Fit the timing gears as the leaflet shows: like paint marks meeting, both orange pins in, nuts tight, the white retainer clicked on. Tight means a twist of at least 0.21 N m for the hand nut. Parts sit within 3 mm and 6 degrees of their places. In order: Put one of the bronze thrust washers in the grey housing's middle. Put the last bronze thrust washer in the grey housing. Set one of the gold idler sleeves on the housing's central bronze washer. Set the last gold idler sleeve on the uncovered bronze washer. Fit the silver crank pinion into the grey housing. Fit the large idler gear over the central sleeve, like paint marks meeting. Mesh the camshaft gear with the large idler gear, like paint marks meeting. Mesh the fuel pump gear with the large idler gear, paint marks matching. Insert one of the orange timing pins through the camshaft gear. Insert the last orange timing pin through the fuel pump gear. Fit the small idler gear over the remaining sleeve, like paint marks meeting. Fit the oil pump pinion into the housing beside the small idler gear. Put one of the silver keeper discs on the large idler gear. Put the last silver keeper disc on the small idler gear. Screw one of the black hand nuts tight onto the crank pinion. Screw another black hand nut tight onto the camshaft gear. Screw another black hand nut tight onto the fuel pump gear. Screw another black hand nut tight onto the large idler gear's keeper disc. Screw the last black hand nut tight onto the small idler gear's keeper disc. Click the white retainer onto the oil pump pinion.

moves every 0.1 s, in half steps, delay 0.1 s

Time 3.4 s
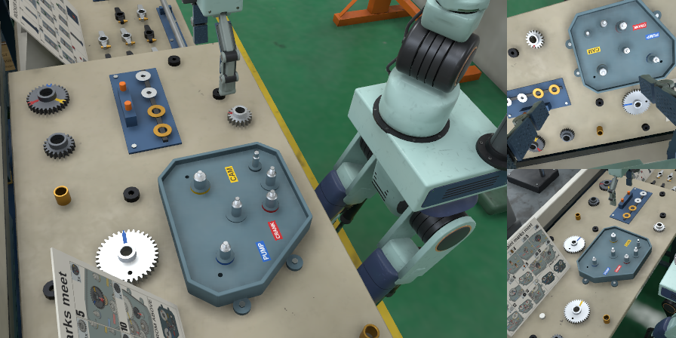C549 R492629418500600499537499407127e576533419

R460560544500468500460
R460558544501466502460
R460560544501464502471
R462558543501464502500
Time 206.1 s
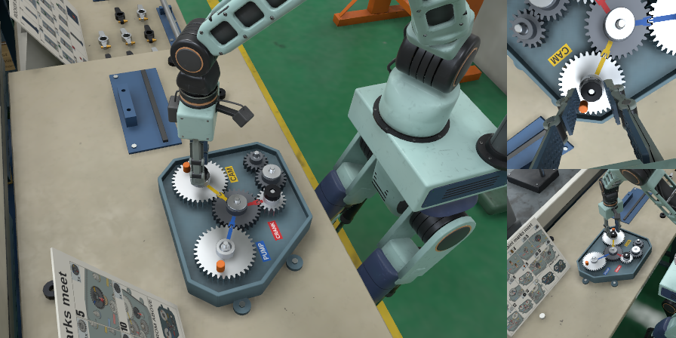C549 R488680406499600502503502400041e550550388

R500500500499396498500
R500500500500396497500
R500500500500396497500e495492526
R500500500500394497500
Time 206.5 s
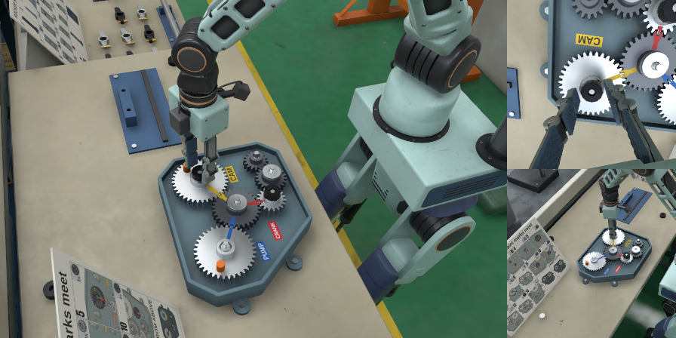C549 R488680406499600501574501432041e549547396

R500500500499396498500
R500498500500396500500
R502500499500396500500
R500500500500396497500
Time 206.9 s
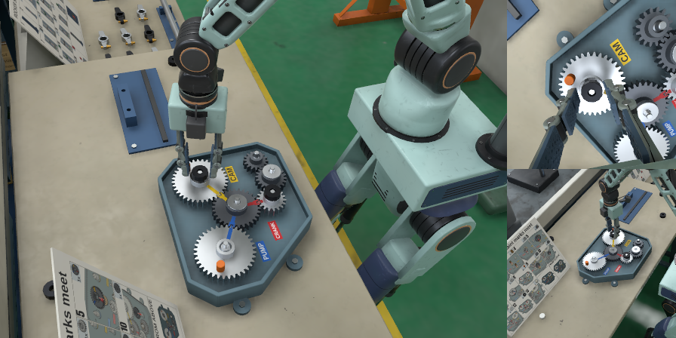C549 R488680406499600501600501506041e547546403

R500500500500396497500e494498522
R500500500499396498500
R502500499499396498500
R500500500500402500500
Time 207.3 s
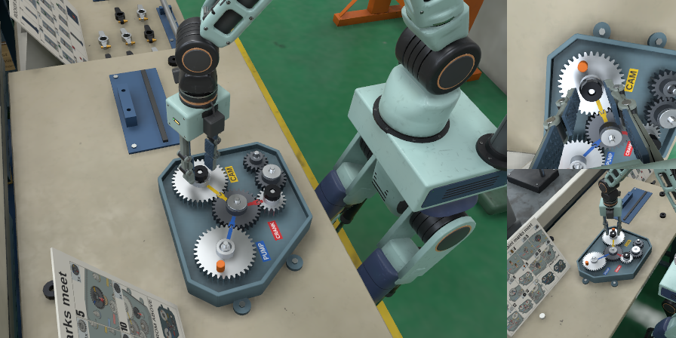C549 R488680406499600501565500576041e546545409

R500502500500440500500
R500504500
hold
hold
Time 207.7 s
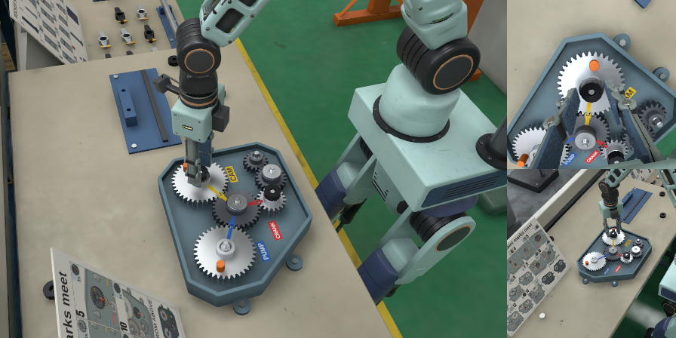C549 R488681406499600501533499594041e545545413

R500500500500500500477
hold
hold
hold
